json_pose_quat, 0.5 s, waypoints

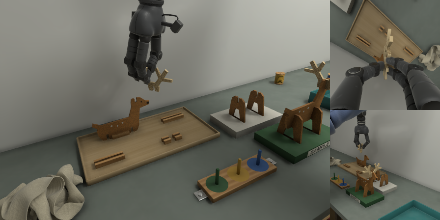R 799 -69 209, 19 8 -98, -23 97 4, 0, tips 0 -11 176, 15 11 178, -15 11 178. Base. Camera 358 310 392, 62 -63 -46, -74 -67 -7
{"arm": {"position": [0.799, -0.069, 0.209], "rotation": [0.101, -0.112, 0.988, 0.030], "gripper": 0.000, "thumb": [0.000, -0.011, 0.176], "index": [0.015, 0.011, 0.178], "middle": [-0.015, 0.011, 0.178]}, "base": [0.000, 0.000, 0.000]}

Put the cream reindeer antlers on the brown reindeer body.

{"arm": {"position": [0.874, -0.077, 0.201], "rotation": [0.109, 0.171, 0.979, 0.001], "thumb": [0.000, 0.007, 0.166], "index": [0.015, -0.004, 0.171], "middle": [-0.015, -0.004, 0.171]}}
